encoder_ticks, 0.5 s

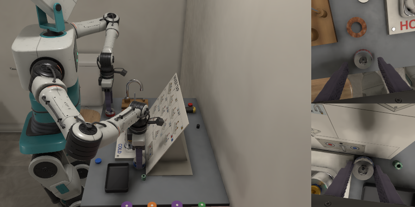R joints 68 69 -89 121 73 -75 65, 362 -288 30, 2 3 -100, -18 -98 -4, 50. L joints 95 31 -114 135 -102 72 -86, 270 107 68, 0 0 -100, -18 -98 0, 68. Torso joints 381. Base. Camera 222 -1113 840, 20 82 -53, 98 -22 3
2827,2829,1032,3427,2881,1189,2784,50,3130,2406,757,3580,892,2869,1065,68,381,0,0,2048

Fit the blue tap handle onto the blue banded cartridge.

2950,2784,1067,3497,2991,1046,2884,44,3130,2406,757,3580,893,2869,1064,68,381,0,0,2048
